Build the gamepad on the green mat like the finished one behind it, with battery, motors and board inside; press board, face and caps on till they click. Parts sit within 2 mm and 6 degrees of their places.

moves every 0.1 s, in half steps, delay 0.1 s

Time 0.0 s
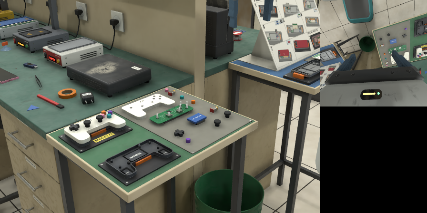C526 R559565525500600500414500449110e638484481

hold
R495504497
R488514496500498500460
R472530492499494498460
R456548487499492498460
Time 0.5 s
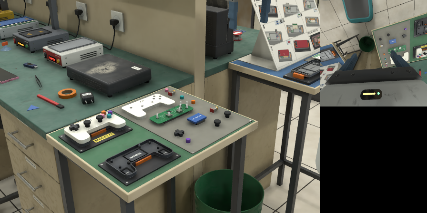C526 R557568524500600500415500447092e635485482

R439570482500490500468
R430588479499488503500
R425598478499488503500
R423604479500488500500
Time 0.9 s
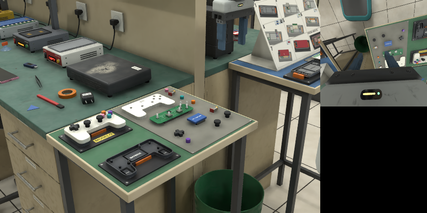C526 R543585520500600499419500441060e620488487

R423606479500488500500
R425608478501488502500
R437606481501490502500
R451602485501492502500
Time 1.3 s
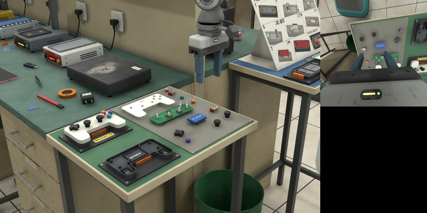C526 R528607516501600500425500434060e601498491

R468590492501494502500
R484576495
R495554497
R500534500
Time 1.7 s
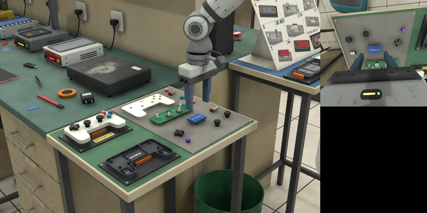C526 R523624514500600500426500432060e590505493

R500516500
R500506500
hold
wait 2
R499510498
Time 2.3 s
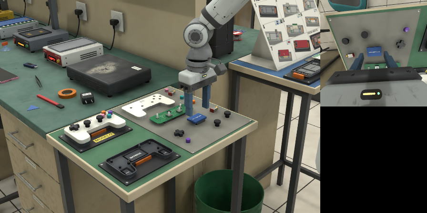C526 R523626514500600500426500432060e589506493

R497520497500502500500
R497522497
R497518499
R502514499
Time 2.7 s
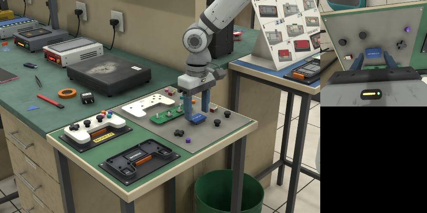C526 R522630514500600500426500433060e587508494

R500508500
R500502500
R500500500
R500500500500500500480
hold
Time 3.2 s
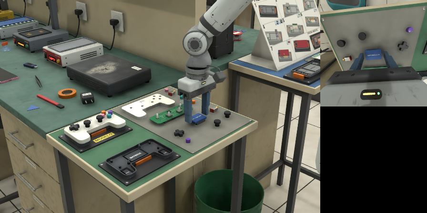C526 R522631514500600500426500433060e586508494

hold
hold
hold
hold
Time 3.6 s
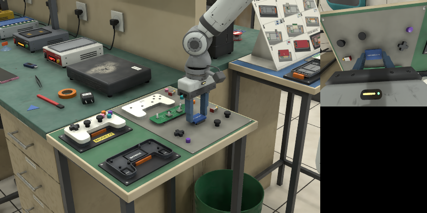C526 R522631514500600500426500433049e586508494

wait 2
R496482495
R489464487
R467460465
R444470439
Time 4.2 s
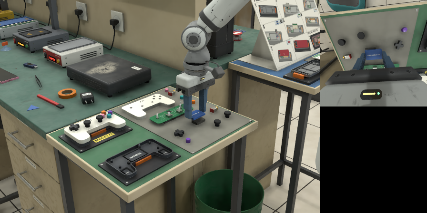C526 R519626511500600500426500433049e587507492

R422484416
R412494405
R408500400
R407502398
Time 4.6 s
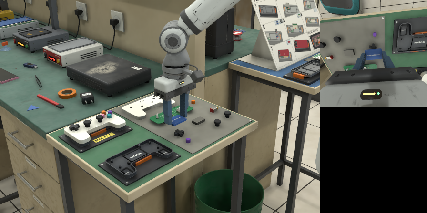C526 R502623492500600500426500433049e578514483

R407500398
R411500403
R425506421
R445514442
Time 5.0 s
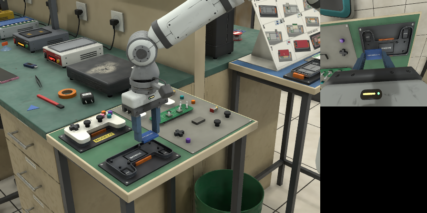C526 R484624472500600500426500433049e568526473

R470518468
R487520487
R497512499
R501506502
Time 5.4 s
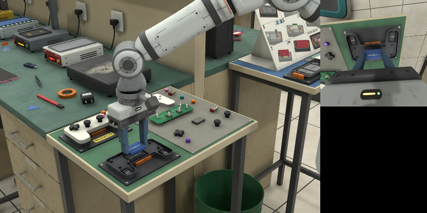C526 R480628468500600500426500433049e564531471

hold
hold
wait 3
R502506499
R501514497500498500500
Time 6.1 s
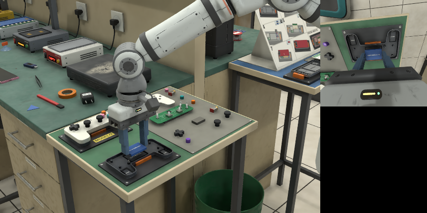C526 R480628468500600500426500433049e564531471

R501516497
R500512500
R500506500
R500506500
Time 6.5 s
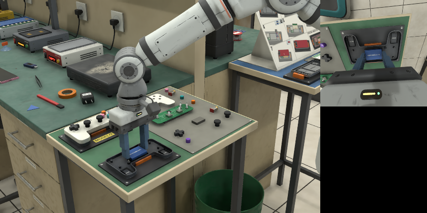C526 R480631468500600500426500432049e564532471

hold
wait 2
R500504500500500500510
R500504500500500500505
hold
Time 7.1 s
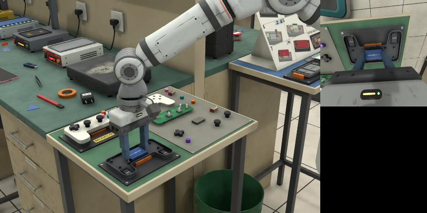C526 R480631468500600500426500432051e564533471

R500500500
R500496500
R500490500
R500488500
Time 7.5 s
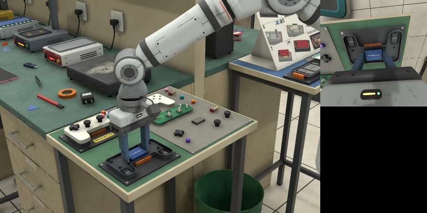C526 R480630468500600500426500432054e564532471

R500492500
hold
R500498500499500498482
hold
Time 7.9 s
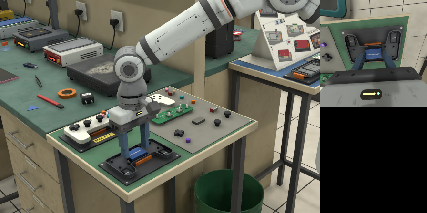C526 R480630468500600500426500432054e564532471

R500500500500500500500
hold
hold
hold
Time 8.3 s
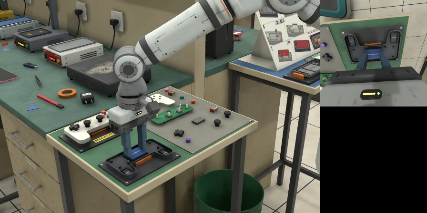C526 R480630468500600500426500432036e564532471

hold
R500504500
R500506500
hold
hold
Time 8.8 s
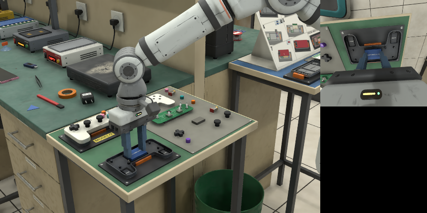C526 R480630468500600500426500432036e564532471

R502508499
R502514499
R500518500
R500522500
hold
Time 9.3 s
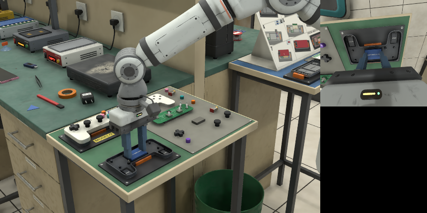C526 R480631468500600500426500432036e563533471

hold
R501504502
R504486505499498498489
R520470521500486500500
R539460540500470500500
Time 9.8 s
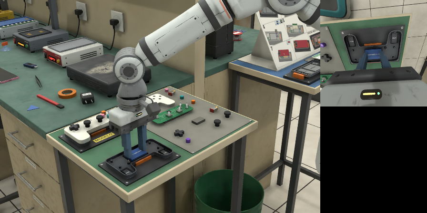C526 R480629468500600500427500431035e565530472

R562472566500450500500
R578490588500436500500
R590498599500428500500
R592498600500426500500
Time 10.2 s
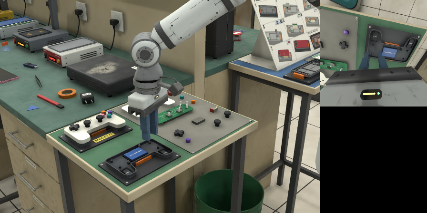C526 R496625486500600500464500407025e575517480

R592500600499426498500
R593500602499426498500
R593500602500424500500
R592498600500424500500
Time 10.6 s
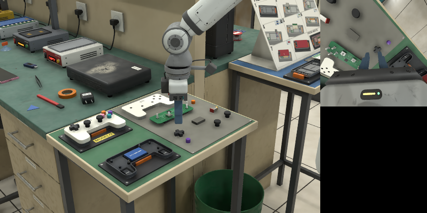C526 R516625507500600499517499401025e586508490

R592498600502426499500
R587500597502428499500
R573506579502440499500
R552512556500456500500
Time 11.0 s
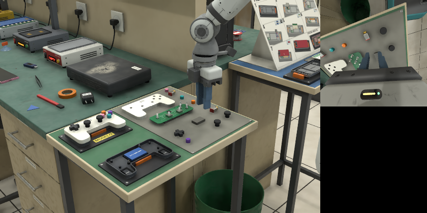C526 R532625525500600500558500419025e595503499

R529518530499474498500
R511520513
R501514504502498499500
hold
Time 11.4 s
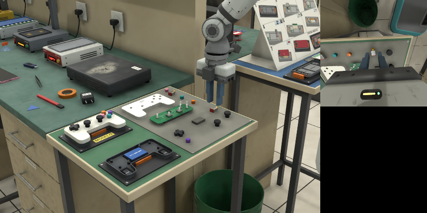C526 R537629531500600499571499429025e595504502

hold
hold
hold
R499506498
R499512498
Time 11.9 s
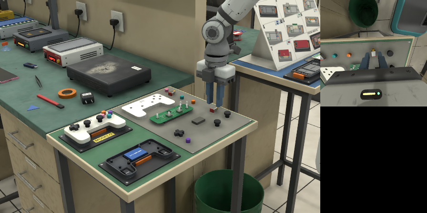C526 R537629531500600500571500429025e595504502

R499514498
R500512500
R500508500
R500506500
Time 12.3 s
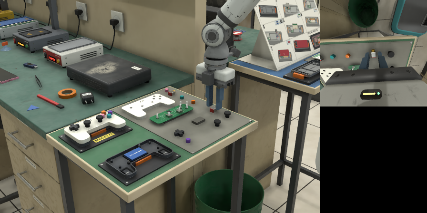C526 R537632531500600500571500429025e594505502

R500502500
hold
R500498500501502502483
hold
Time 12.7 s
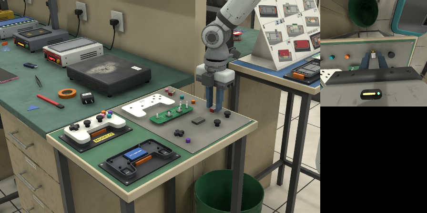C526 R537632531500600500570500429025e594505502

R502500499500500500500
hold
R500500500
hold
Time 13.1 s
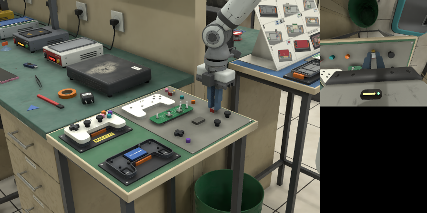C526 R537632531500600500570500429014e594505502

hold
R497484497500504500500
R492466488500510500500
R477456461500528500500
R460458435500548500500
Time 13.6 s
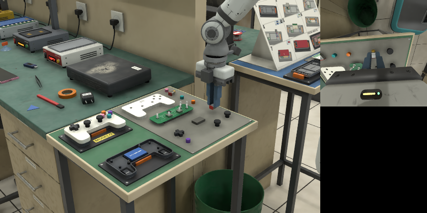C526 R535626527499600500563500422014e596503499

R443474411500566500500
R434490397500578500500
R429498389500584500500
R429500387498586501500
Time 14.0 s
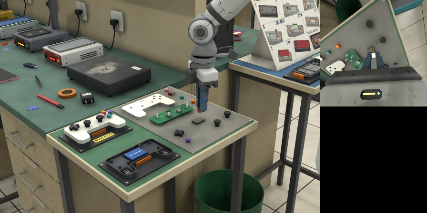C526 R522623507500600501515501401014e590504489

R429500389498586501500
R430500391498586501500
R428500391500586500500
R434502396500582500500
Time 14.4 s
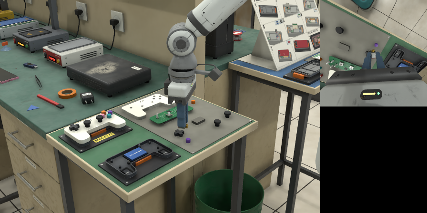C526 R507623484500600500455500411014e582510479

R446508415498566501500
R461514439499548503500
R479518469499526503500
R492518490500510500500
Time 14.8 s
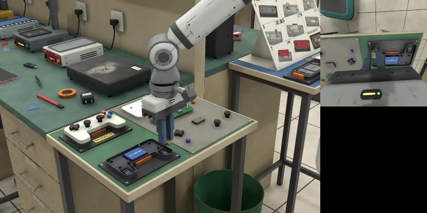C526 R499625470500600500426500432014e576516472

R499512498500502500500
R500506500
hold
hold
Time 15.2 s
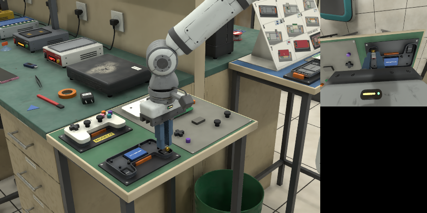C526 R498627470500600500426500433014e575517472

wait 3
R501504502
R501508502
R500510500
R500508500
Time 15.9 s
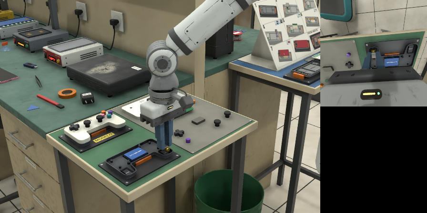C526 R498628470500600500426500433014e575517472

R500508500
R500508500
hold
hold
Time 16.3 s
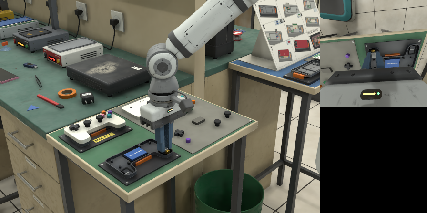C526 R498630470500600500426500433014e574518472

hold
R500500500500500500510
R500500500500500500504
hold
hold
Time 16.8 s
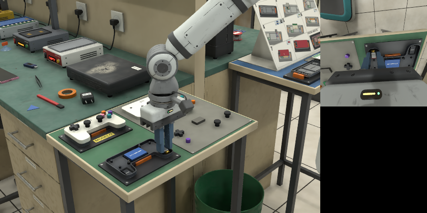C526 R498630470500600500426500433018e574518472

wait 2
R501484504500498500500
R503470514500492500503
R502462539500478500500
R505466566500464500500
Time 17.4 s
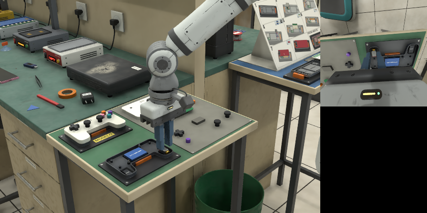C526 R499625473500600500431500428021e576516474

R507480597500448500500
R509492615500438500500
R510500625500432500500
R510502625500430500500
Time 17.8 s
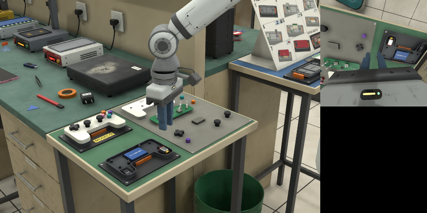C526 R500623493500600500460500408021e578514485

R510500625500430500500
R510500625500430500500
R510500625502430499500
R510502625503430501500
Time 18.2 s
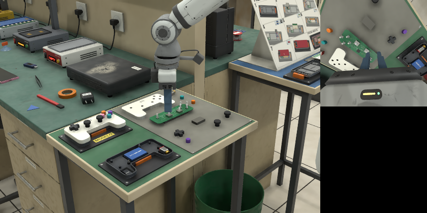C526 R502623519500600499510499400021e578517498

R510500625501430502500
R510500625500432500500
R509502623502432499500
R509506615502436499500
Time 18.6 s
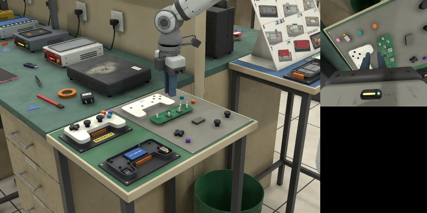C526 R504623548500600499561500421021e578523511

R507516590500448500500
R504528564501464502500
R502528533501480502500
R502520512
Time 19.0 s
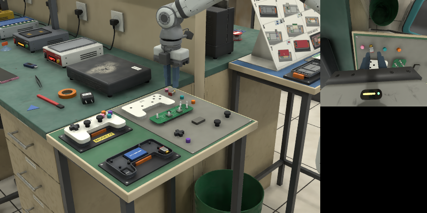C526 R505627563499600499580500440021e578530519

R501510502
hold
hold
hold
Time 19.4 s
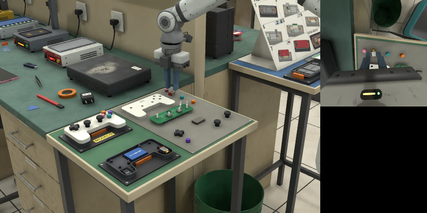C526 R505629563499600500581500441021e577531519

hold
R499506498
R499512498502502499500
R499514498
R500512500
